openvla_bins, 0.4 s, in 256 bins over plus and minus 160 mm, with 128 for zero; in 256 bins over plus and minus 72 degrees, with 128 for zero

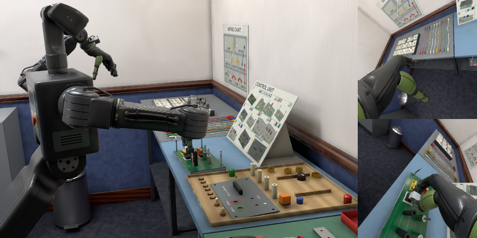R 39 113 1638, 6 97 25, -22 -23 95, 16, tips 16 30 124, 24 61 125, 6 62 125, -10 43 56, -22 42 50. L -338 -198 1878, 4 97 24, -70 20 -68, 96, tips 15 12 123, 21 -106 124, 4 -106 125, -13 -107 122, -28 -104 102. Base. Camera 579, -5 -97 -25

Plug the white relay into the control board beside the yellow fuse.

129 132 129 128 128 128 5 128 128 128 128 128 128 128 128 128 128 128 128 128 128 128 128 128 128 128 128 128 255 128 128 128 128 128 128 128 128 128 128 128 128 128 128 128 128 128 128
